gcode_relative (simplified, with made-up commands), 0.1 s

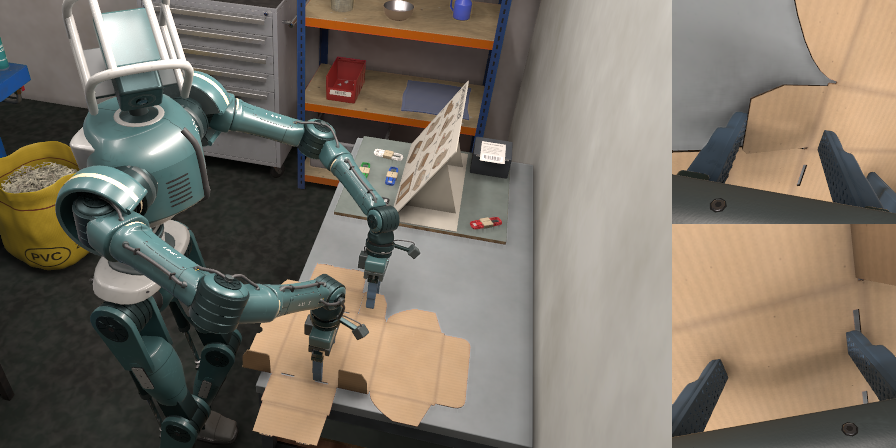R 467 -133 15, -1 0 -100, -2 -100 0, 102. L 539 69 30, 0 -29 -96, 0 -96 29, 62. Base. Camera 672 -1051 1174, -16 76 -63, 97 23 3

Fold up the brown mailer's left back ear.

T1 G91 G1 X0.0 Y0.0 Z0.0 A0.0 B0.0 C0.0 S104.1
T2 G91 G1 X-0.7 Y-2.7 Z9.9 A-2.1 B0.1 C0.1 S58.4
